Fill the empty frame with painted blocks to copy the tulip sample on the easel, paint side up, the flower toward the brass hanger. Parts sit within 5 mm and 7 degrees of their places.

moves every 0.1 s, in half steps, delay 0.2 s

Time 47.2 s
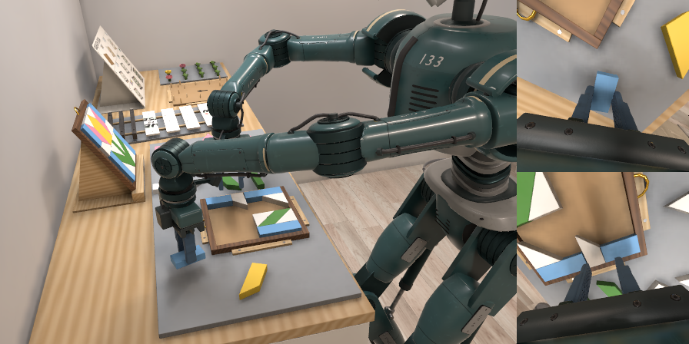C529 R470649509498600501400498501043e507581573 L457649446499600500548501412030e525580415

R379502549496602505500 L563512573499528498500e504486491
R377508550494606506500 L556514566502526499500
R385514547494598506500 L543512553502522499500
R402516539496584505500 L529508534502514499500
R425514531496564505500 L517504520500508500500
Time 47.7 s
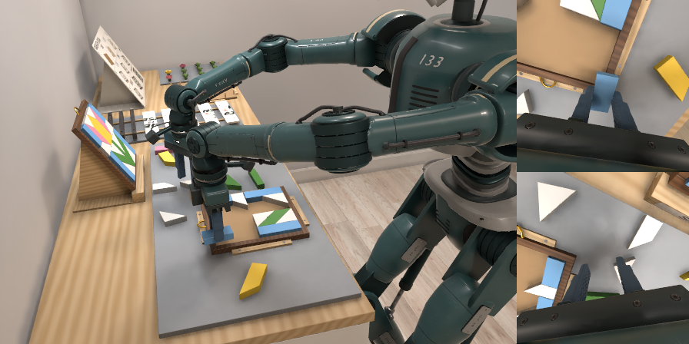C529 R440650522495600500439497579043e503583562 L472650463500600500525500403030e526577413

R447510522498546504500
R468506513499526503500
R485502502499512503500
hold
R498500501
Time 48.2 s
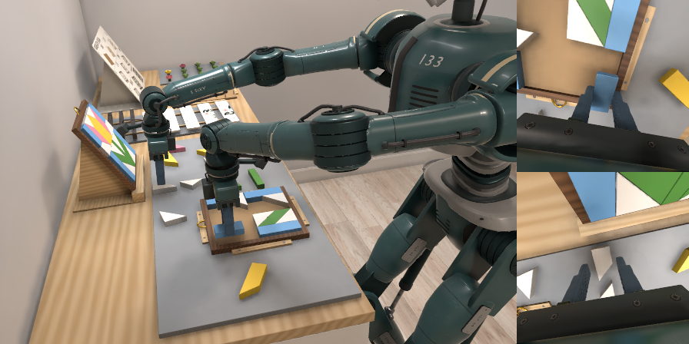C529 R425652528493600500480499598043e500586548 L475651467500600500520500402030e526577413

hold
hold
R499510498503498501500 L502504499
R499520498 L503506498500498500500
R501524497 L503510498
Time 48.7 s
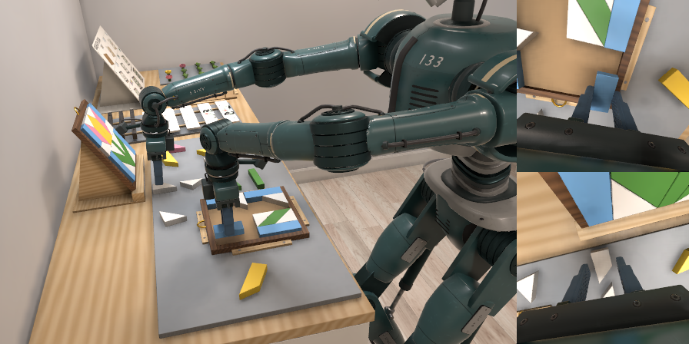C529 R424652528492600500480499598043e501586548 L475651467500600500520500402030e526577413

R499522498 L502510499
R500516500 L500514500
R500508500500500500460 L499518498
R500502500500500500460 L499518498
R500500500500500500460 L499514498
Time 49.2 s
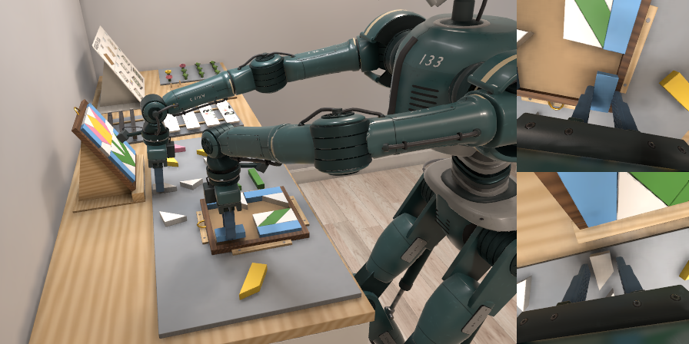C529 R424657528492600501479498598043e501589545 L475653466500600500521500402030e526578413

R500500500
L499502498
hold
L499500498
hold
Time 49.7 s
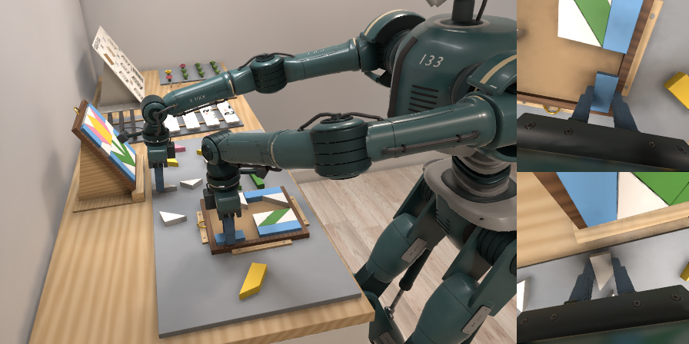C529 R424657528492600501479498598030e501589545 L475656466500600501521501402030e526580413

L499500498
hold
hold
L499500498500500500510
L499500498500500500509
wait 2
R500492500 L501492502
R500476500 L501478502
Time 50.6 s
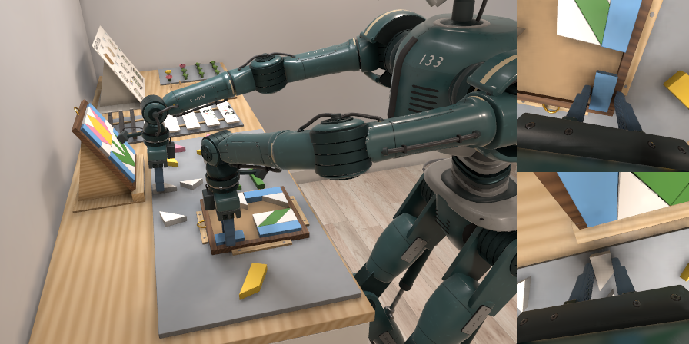C529 R424657528492600501479498598030e501589545 L475656465500600501521501402039e526580413

R503462498500496500500 L510464496500492500500
R509458492500492500500 L530460488500478500500
R526462474500480500500 L557464473500454500491
R550474452502464499500 L587476459500430500500
R574486429501448497500 L611486448500412500500
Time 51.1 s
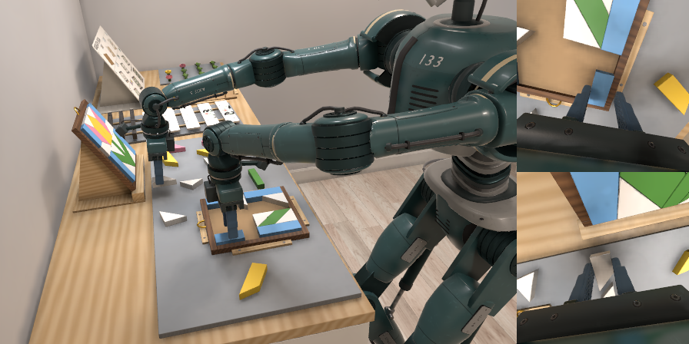C529 R425651527492600500477498597030e501585549 L477650465500600501528501404039e527576410

R590494414501436497500 L627488443500400500500e552464403
R601500405501428497500 L635488440500394500500e560464407
R603502401501424497500e499492503 L637488439500392500500e566472413
R605502400500424496500 L629490442502400499500e570482420
R604498398498424497500 L613490450502412499500
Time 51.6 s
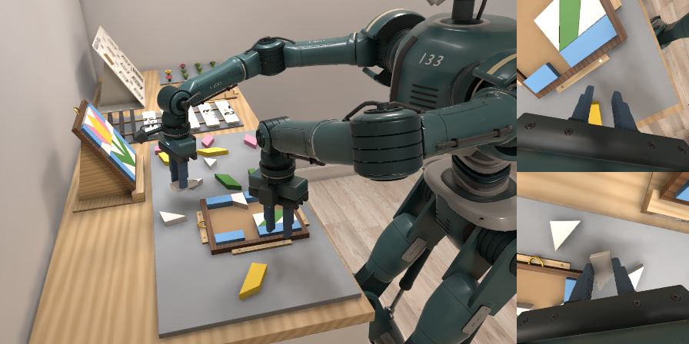C529 R444647509493600498434497575030e502582561 L506645451498600500587501451030e538567386

R603502401499426498500 L587494461501432497500
R600508401497424499500 L559496474499454498500
R594512409497430499500 L533498484499474498500
R584512420497440499500
R565510438497454499500 L503500498
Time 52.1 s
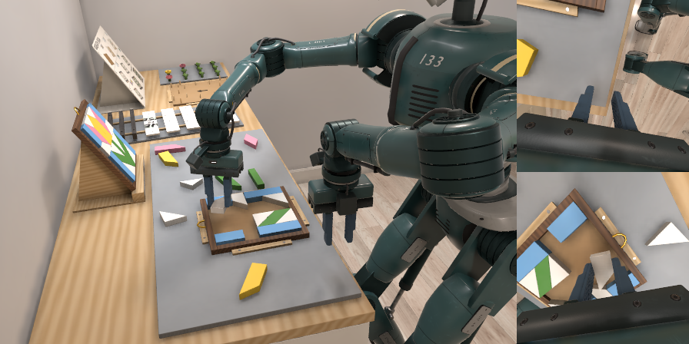C529 R473648480498600494400498510030e501582552 L532642439499600500598501522030e554564370

R542508459497468499500 L500500500500500500500
R524504478498482501500
hold
hold
hold
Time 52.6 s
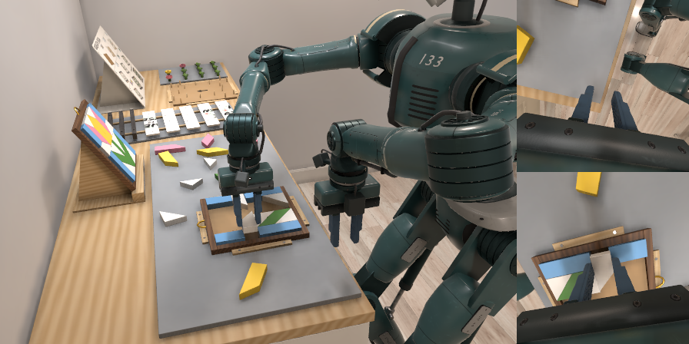C529 R486650468499600492403498478030e500584545 L533642438499600500597501524030e554564369

R499504503
R498508504501502497500
R498510504
R498510501
R500514500
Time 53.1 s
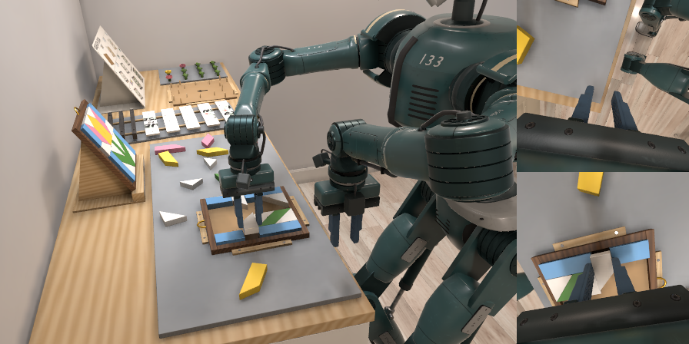C529 R486651468501600492402499479030e500585546 L533642438499600500597501524030e554564369

R500516500
R500512500
R499506498
hold
R499502498
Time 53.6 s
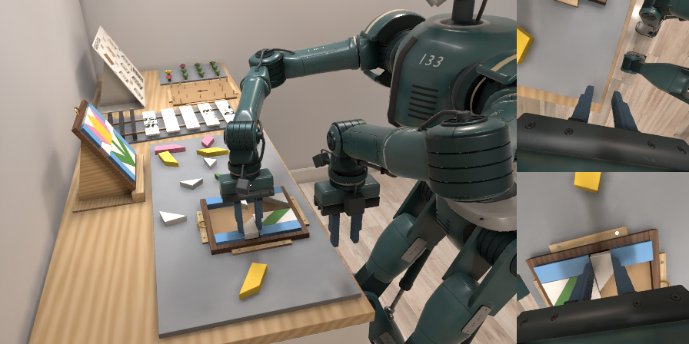C529 R486654468501600492402499479030e500586545 L533642438499600500597501524030e554564369

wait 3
R499500498501500502510
R499500498501500502509
hold
hold
R500492500
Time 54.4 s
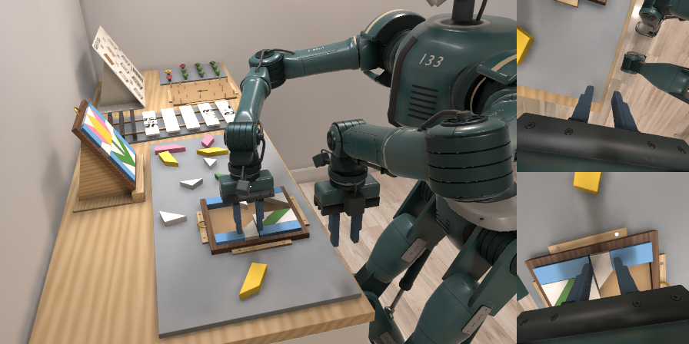C529 R486655468500600493402498479039e500586544 L533642438499600500597501524030e554564369

R500478500
R499470510
R494472525500496500500
R486482552501492502500
R478492578503490501500
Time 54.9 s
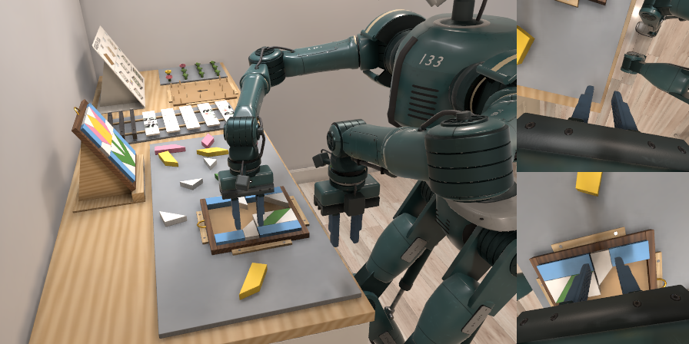C529 R486651469500600493402498479039e500584546 L533642438499600500597501524030e554564369

R475500599503486501500
R471502611504484502500e519488585
R470500616506484501500e525486588
R468500618506484501500e529486583
R471504618506484501500
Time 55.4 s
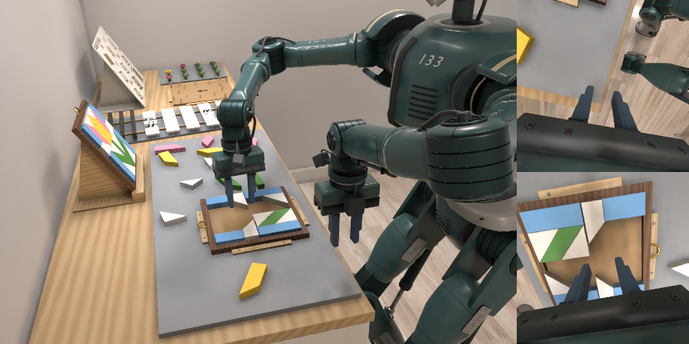C529 R479649493499600495406497467039e504581568 L533642438499600500597501524030e554564369

R470508616506484501500
R471512611506484501500
R475516599504486500500
R482514576503490501500
R489510550503494501500
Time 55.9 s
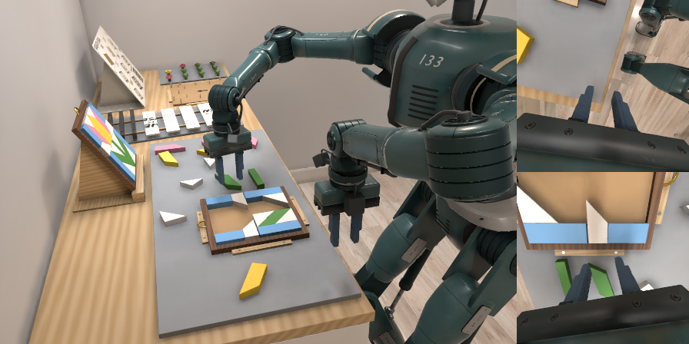C529 R472650523499600499412498453039e514580586 L533642438499600500597501524030e554564369

R493504526503496501500
hold
R498500504
R500500500
hold
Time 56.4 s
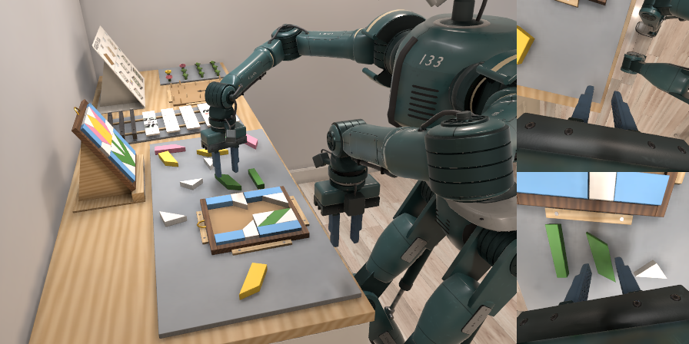C529 R470652532499600501414499449039e516580589 L533642438499600500597501524030e554564369

hold
R500510500
R502520499501500497500
R502524499
R500522500
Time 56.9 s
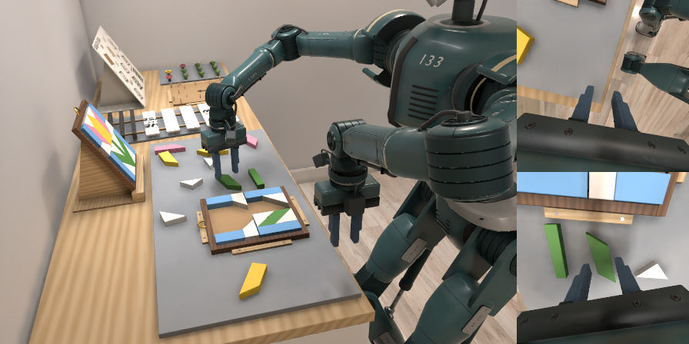C529 R470654532499600501414499449039e516580589 L533642438499600500597501524030e554564369

R500514500
R500508500
hold
hold
R500498500500498500461
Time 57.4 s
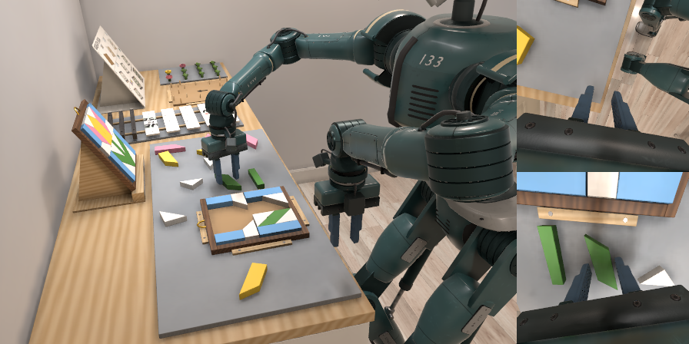C529 R470658532500600501414500449039e515582588 L533642438499600500597501524030e554564369

hold
hold
hold
hold
hold
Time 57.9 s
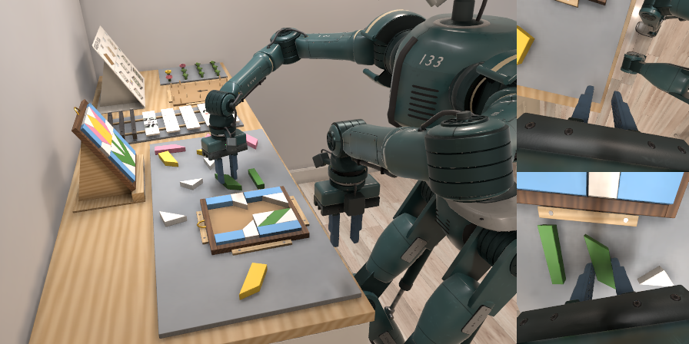C529 R470657532500600501414500449028e515582588 L533642438499600500597501524030e554564369

R500486500
R502470499
R505458492500498500500
R514458484500494500500
R534468460500484500500e492480491
R552484433500472500500
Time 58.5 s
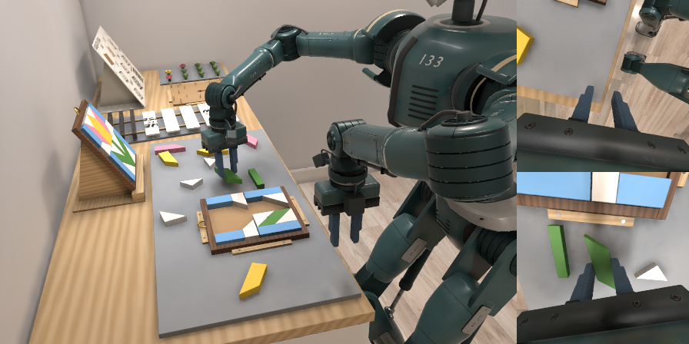C529 R471650530500600501415500447027e516580589 L533642438499600500597501524030e554564369

R572498409500462500500
R582506398500458500500
R576510404500460500500
R566512418500466500500
R546508442499476498500
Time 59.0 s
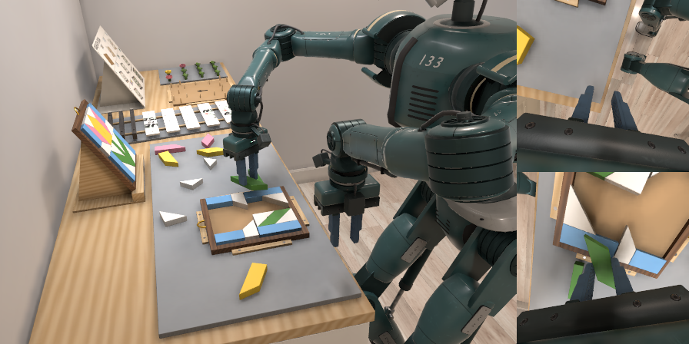C529 R489649508499600501436500423027e509579579 L533642438499600500597501524030e554564369

R531504463499484498500
R515502483
hold
hold
hold
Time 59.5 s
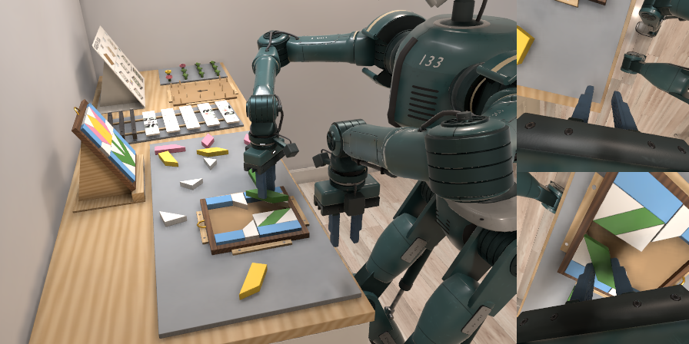C529 R496650499499600501446500416027e506580572 L533642438499600500597501524030e554564369

R497502499502500499500
R497506499
R499510498
R500512500
R500514500
R498516501
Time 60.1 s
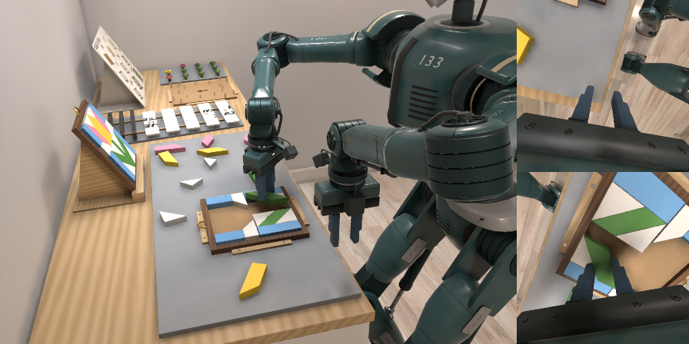C529 R496652499500600501447501416027e506581571 L533642438499600500597501524030e554565369

R498512501
R501508502
R501504502
R501502502
R501502502
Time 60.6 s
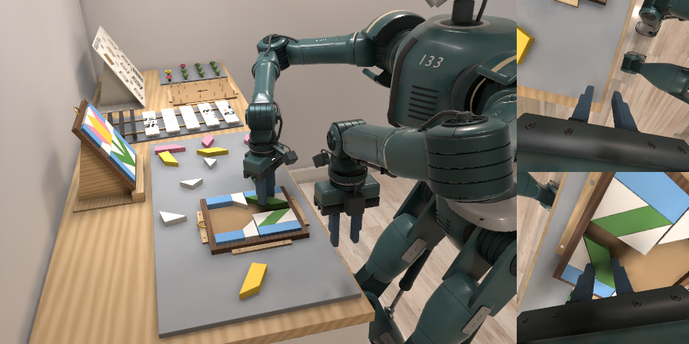C529 R496655499500600501447501416027e506583571 L533642438499600500597501524030e554565369

hold
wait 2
R500500500500500500510
R500500500500500500509
hold
hold
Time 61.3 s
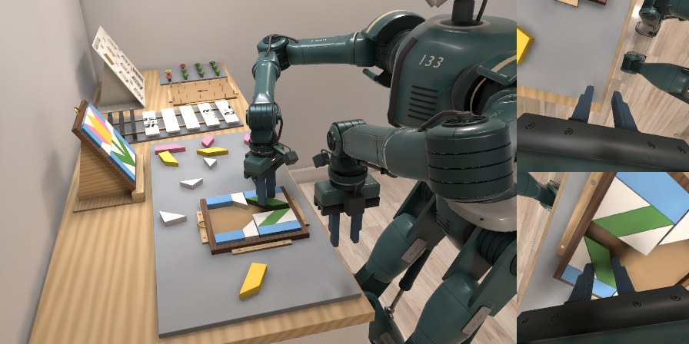C529 R496655500500600501447501415038e506583571 L533642438499600500597501524030e554565369

R500492500
R500476500
R495468510500504500500
R486470530500510500500
R473480558500520500507e522482545
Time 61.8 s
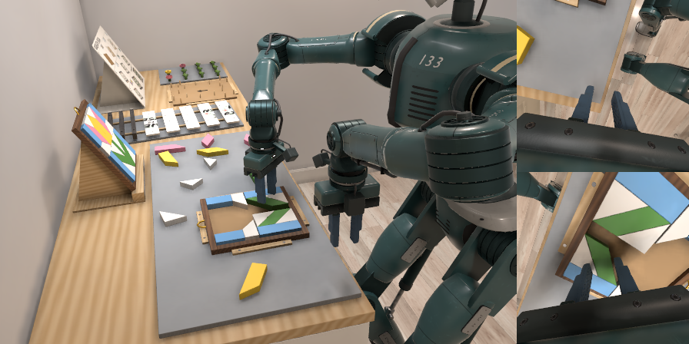C529 R496651500500600501446501416036e506581573 L533642438499600500597501524030e554565369

R459490588500532500500
R448498612500540500500
R443502626500546500500
R439500631500548500500
R440500636500548500500
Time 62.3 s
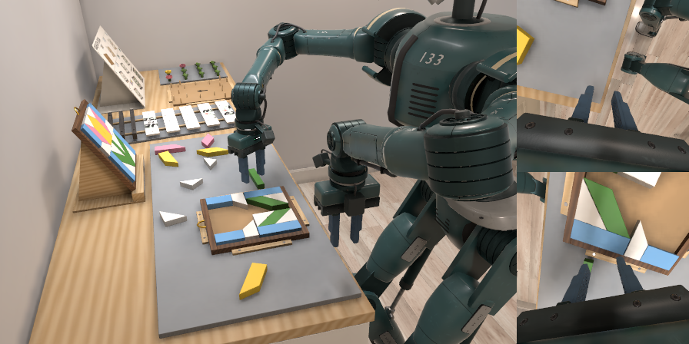C529 R485648524500600501424501435043e516578590 L533642438499600500597501524030e554564369

R438502634500548500500
R438502634501548502500
R438500634503548501500
R438498634503548501500e517494515
R437502635500548500500e506494506
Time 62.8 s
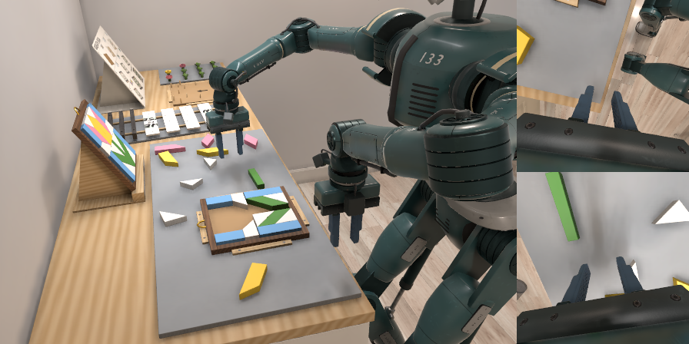C529 R469649559500600501403501474043e528579602 L533642438499600500597501524030e554564369

R438508634500548500500
R444512624501546502500
R450516608501540502500
R459512581501530502500
R472510553501520502500
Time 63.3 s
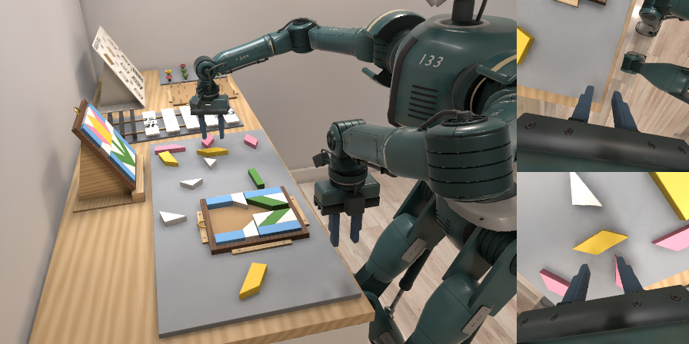C529 R454651593501600500401501516043e526579600 L533642438499600500597501524030e554564369

R485506529501510502500
R493502512
hold
hold
hold
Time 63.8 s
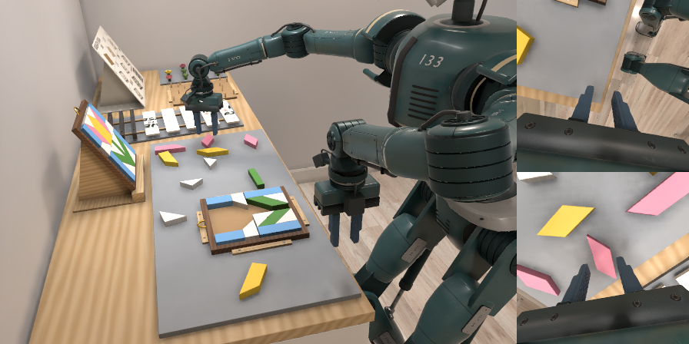C529 R450652601501600500403501526043e523581597 L533642438499600500597501524030e554564369

hold
R498510501
R498520501
R500526500
R500524500
R500516500
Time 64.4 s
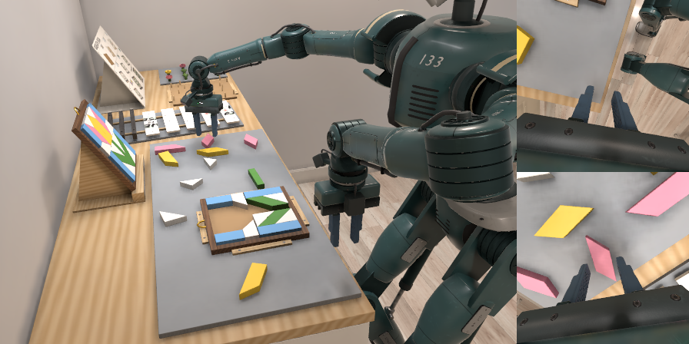C529 R450654601500600501403500526043e523582597 L533642438499600500597501524030e554564369

R500508500
hold
hold
R500500500500498500460
R500500500500498500460
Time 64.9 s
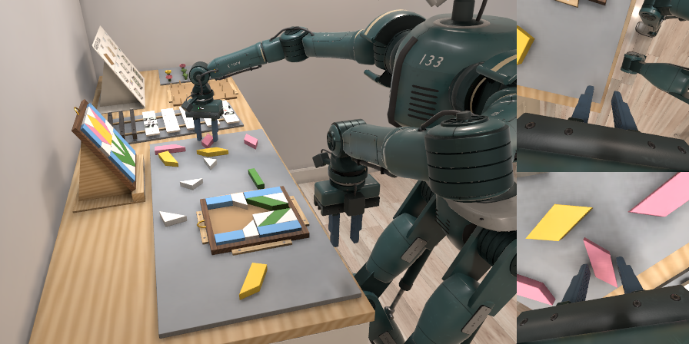C529 R450658601500600501403500526043e522583596 L533642438499600500597501524030e554564369

R500500500500500500462
hold
hold
hold
R500484500
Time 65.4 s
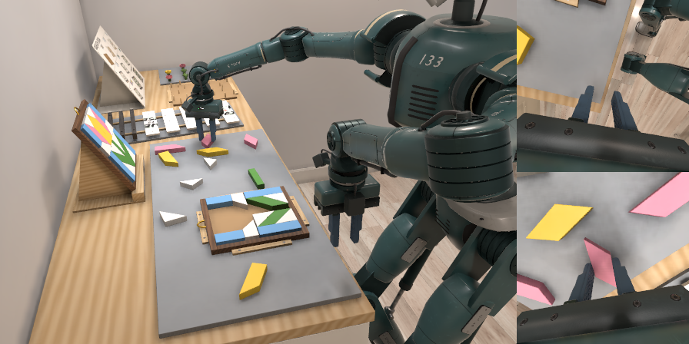C529 R450658601500600501403500525030e522583596 L533642438499600500597501524030e554564369

R499468498
R502458492500496500500
R505458478500490500500
R513470449502476499500
R517482418502462499500
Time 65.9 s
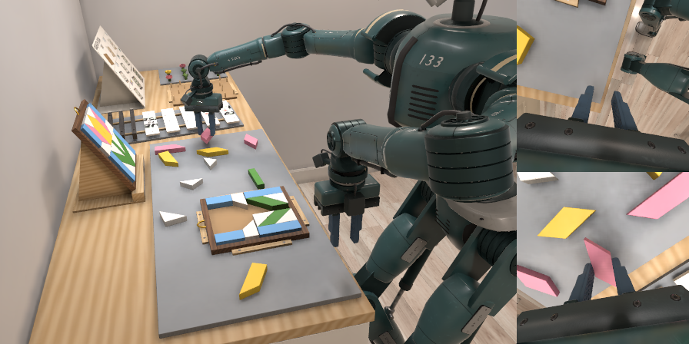C529 R450650599500600501402500522030e524580598 L533642438499600500597501524030e554564369

R524492390500448500500
R527496371499440498500e495492496
R530500365499438498500e484490486
R531500362499438498500
R531500362500436500500
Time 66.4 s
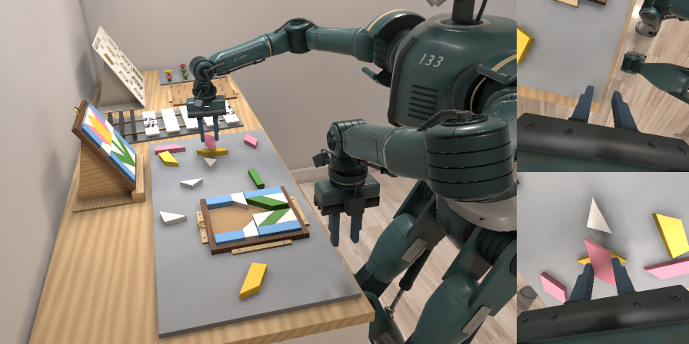C529 R456647574500600502402500482030e525578599 L533642438499600500597501524030e554564369

R529500363500436500500
R531502362499436498500
R529500363499436498500
R529500363500438500500e453496433
R531500362498436501500
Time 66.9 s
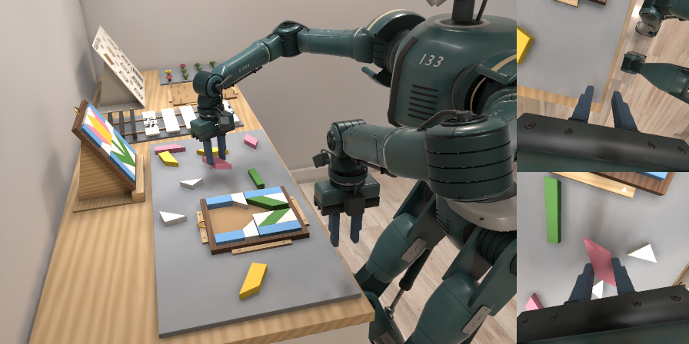C529 R463648538500600502428501431030e517578590 L533642438499600500597501524030e554564369

R530500365498438501500
R530500365499438498500
R531504362499436498500
R530508365498438501500
R527512378498444501500
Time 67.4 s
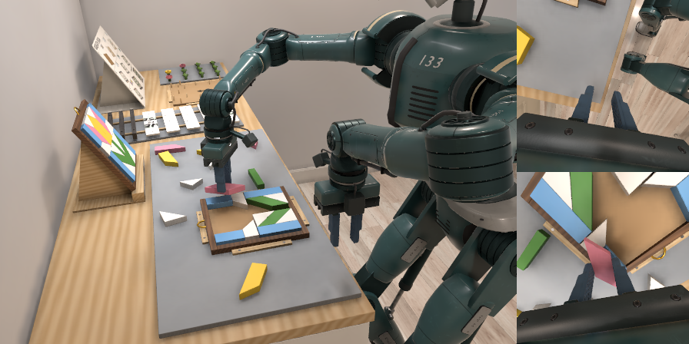C529 R472648498500600501484501401030e503579565 L533642438499600500597501524030e554565369

R521510399498454501500
R514508429500466500500
R510504456500480500500
R506502480498490501500
hold
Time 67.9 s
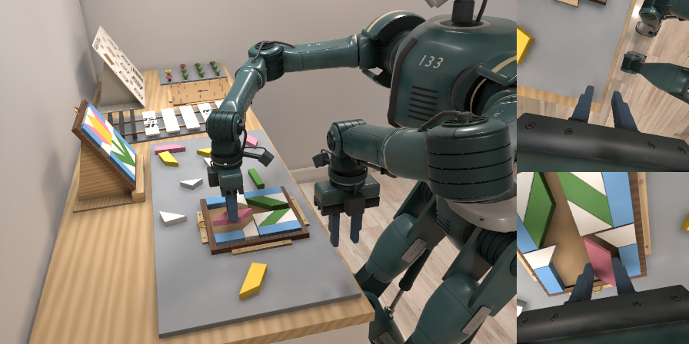C529 R477650475499600501521501402030e500582545 L533642438499600500597501524030e554565369

R500500500
hold
hold
R499504498501500497500
R497508499
R497510499
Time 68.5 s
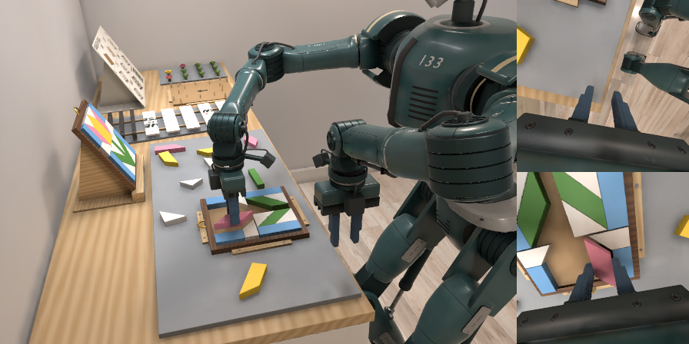C529 R477650474499600500523500403030e500582544 L533642438499600500597501524030e554565369

R500512500500502500500
R500514500
R500516500
R499512498
R501508497
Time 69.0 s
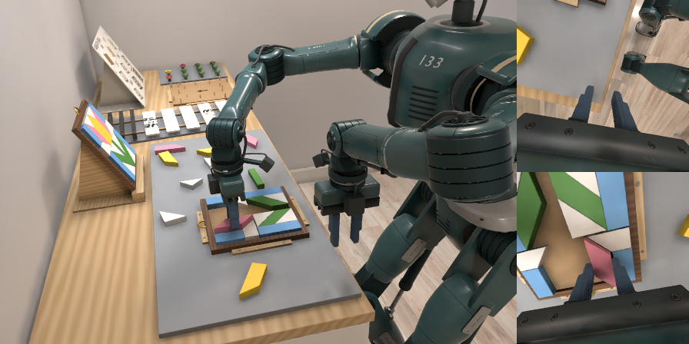C529 R476653474500600500522500402030e500584543 L533642438499600500597501524030e554565369

R500504496
hold
R499500498
hold
hold
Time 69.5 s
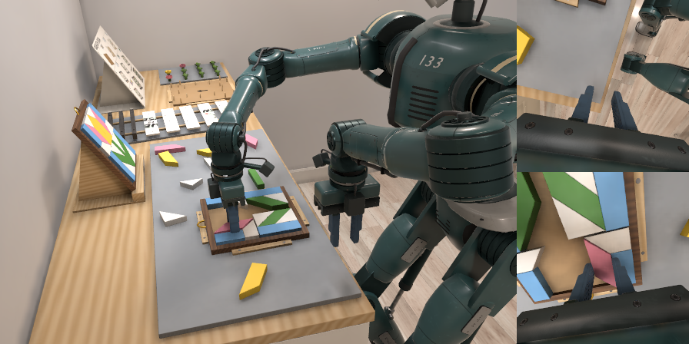C529 R477655473500600500522500402030e500584543 L533642438499600500597501524030e554565369

R499500498500500500510
R499500498500500500509
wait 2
R501492502
R500478500
R490468504500504500500
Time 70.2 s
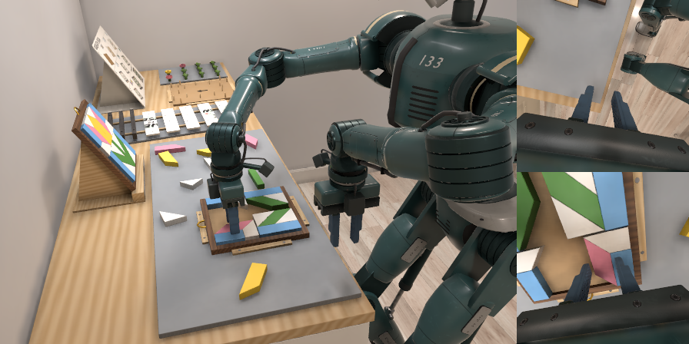C529 R476655473500600500522500402039e500584542 L533642438499600500597501524030e554565369

R475470509500510500500
R448480519500520500511
R422492531501532502500
R399502538501542502500
R388510543499548503500
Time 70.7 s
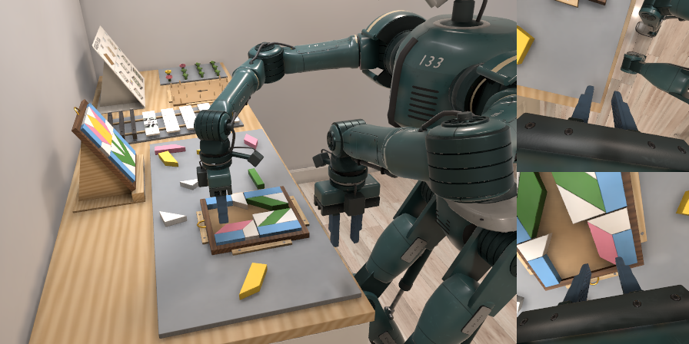C529 R466649477500600501508501400050e500581543 L533642438499600500597501524030e554565369

R389514542499546503500
R402514536499540503500
R425512527499532503500
R450510518499522503500
R470506509499512503500
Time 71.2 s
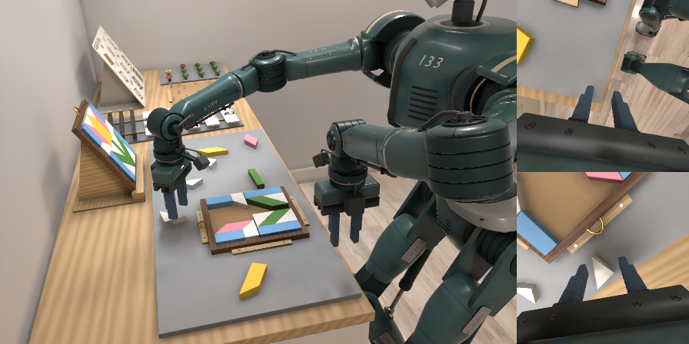C529 R442651486499600501473500404050e500584534 L533642438499600500597501524030e554565369

hold
hold
hold
hold
R498510501
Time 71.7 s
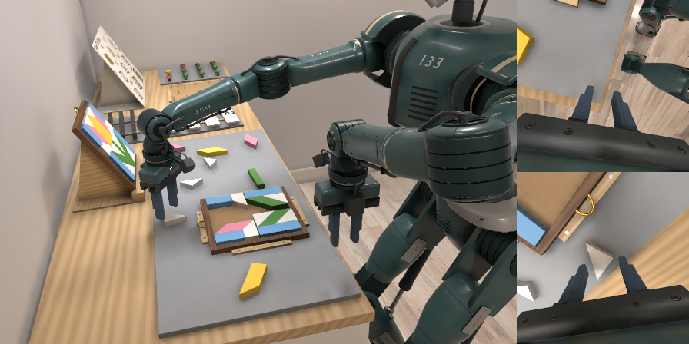C529 R437652488498600500465500406050e502586526 L533642438499600500597501524030e554565369

R498520501499500503500
R500524500
R500520500
R500514500
R500508500
R500504500
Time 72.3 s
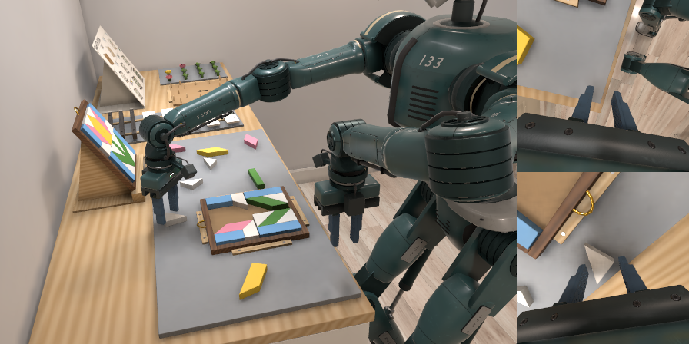C529 R437657488497600500465499406050e502588525 L533642438499600500597501524030e554565369

hold
hold
R500500500500500500460
R500500500500500500460
R500500500500500500460
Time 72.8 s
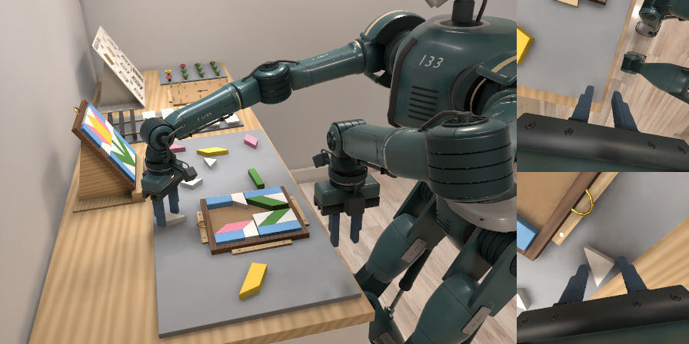C529 R437657488497600500465499406050e502589525 L533642438499600500597501524030e554565369

R500500500500500500461
hold
hold
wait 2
R500484500
R502468499
